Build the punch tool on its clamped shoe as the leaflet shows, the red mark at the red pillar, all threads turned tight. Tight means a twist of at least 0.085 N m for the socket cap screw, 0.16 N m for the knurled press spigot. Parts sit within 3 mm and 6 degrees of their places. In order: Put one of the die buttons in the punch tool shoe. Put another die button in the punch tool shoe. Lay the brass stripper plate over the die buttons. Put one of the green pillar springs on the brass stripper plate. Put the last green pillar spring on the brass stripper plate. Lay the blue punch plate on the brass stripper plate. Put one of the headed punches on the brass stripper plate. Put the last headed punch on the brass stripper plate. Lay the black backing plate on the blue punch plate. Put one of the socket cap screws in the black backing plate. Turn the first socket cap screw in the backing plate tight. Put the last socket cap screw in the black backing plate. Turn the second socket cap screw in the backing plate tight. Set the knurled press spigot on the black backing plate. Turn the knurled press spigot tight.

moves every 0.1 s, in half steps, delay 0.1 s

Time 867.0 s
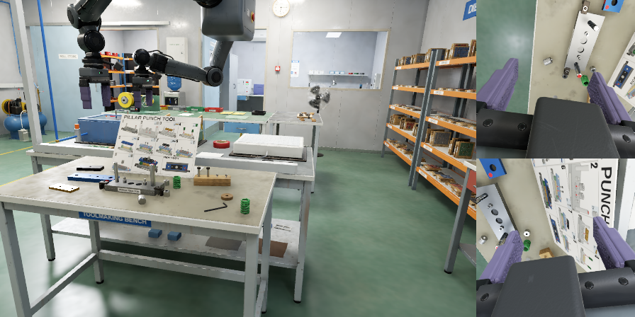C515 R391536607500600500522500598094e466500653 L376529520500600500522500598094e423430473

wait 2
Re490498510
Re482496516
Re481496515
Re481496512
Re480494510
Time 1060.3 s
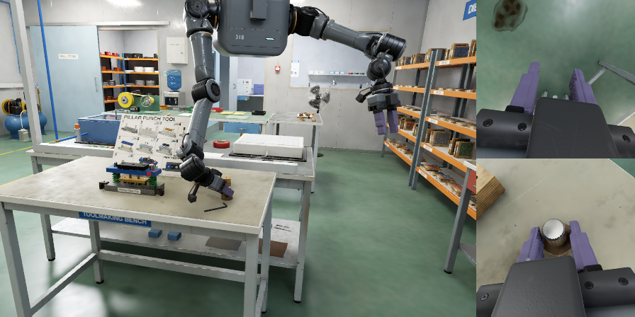C515 R492609527553561558574500432037e468516560 L627543501518595474406508465042e646467585

R475472470
R476474475500500500509
R485484486
R497494497
hold
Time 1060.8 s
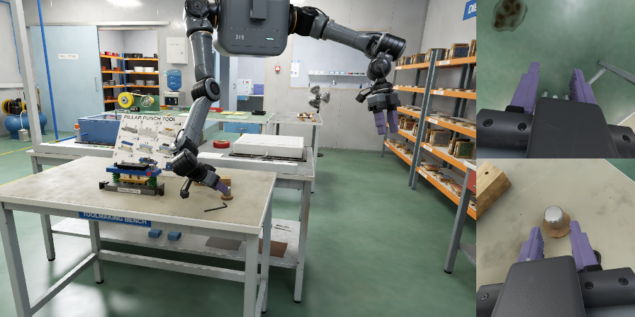C515 R486603521553562558574500432037e468515558 L627543501518595474406508465042e646467585

hold
hold
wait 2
R498500499
R492504500502502507500e502502507
R480510499502506515500e501506513
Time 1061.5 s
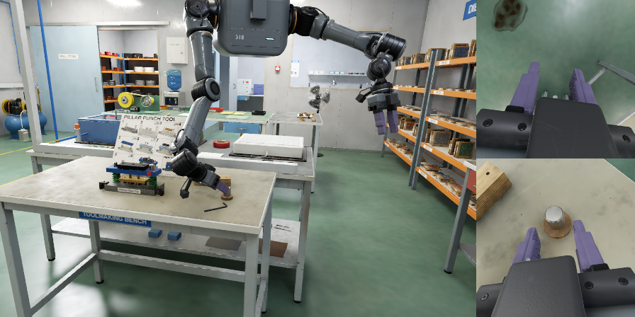C515 R486603521553562558573501432046e468515558 L627543501518595474406508465042e646467585

R468514498504510524500e497508518
R453516496504514532500
R446516492502518540500
R442516491500522548500
R443512487497526551500
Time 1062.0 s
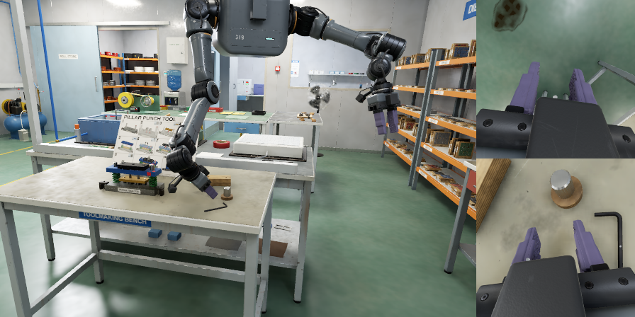C515 R474607519540574554560523423046e467517563 L627543501518595474406508465042e646467585

R450504485490528551500
R463496484487528550500
R481488485481530547500
R499480487476530541500e492510560
R518474496474528534500e493506558
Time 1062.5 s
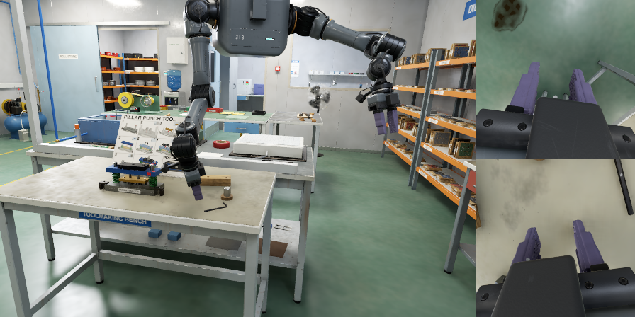C515 R464606515513593535523532408046e463521578 L627543501517595474406508465042e646467585

R536466505470530533500e487506565
R549464519473530524500e485502564
R551466526477526515500e487500557
R554466531480522507500e489498549
R554470537483520502500e492498544
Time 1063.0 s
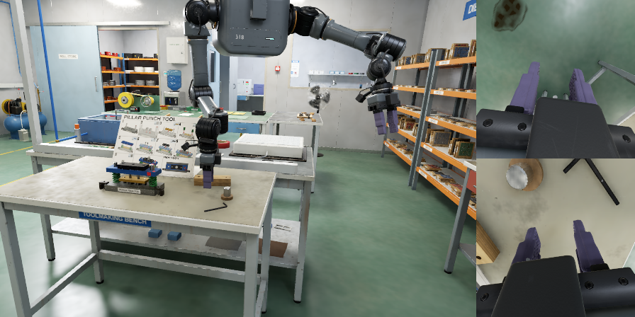C515 R477596519499600508490508401046e459522596 L627543501518595474406508465042e646467585

R546474537487518501500e493498535
R535478530492514500500
R527484522494508498500
R515492514498504499500
R505498505500502500500
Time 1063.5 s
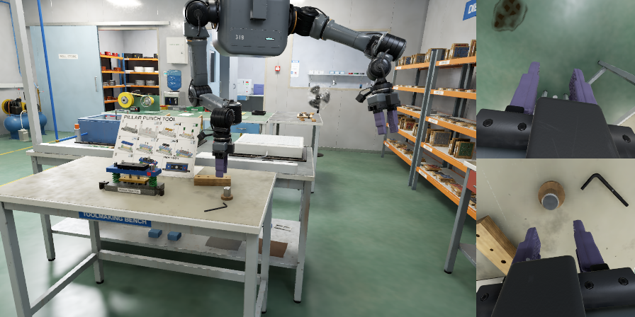C515 R486591527500600500479500402046e457521603 L627543501518595474406508465042e646467585

hold
hold
hold
hold
Re489498510
Re480498513
